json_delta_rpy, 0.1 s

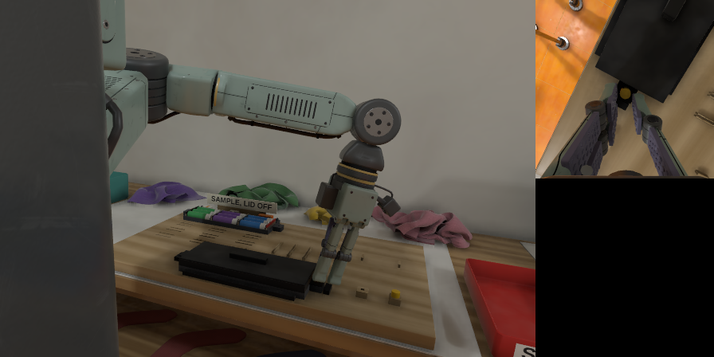R 629 -174 58, -9 20 -98, 92 39 0, 17. Base. Camera 66 -214 316, 95 25 -20, 26 -96 5

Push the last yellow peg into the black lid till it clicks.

{"arm": {"position": {"x": 0.5, "y": -0.3, "z": 1.3}}}
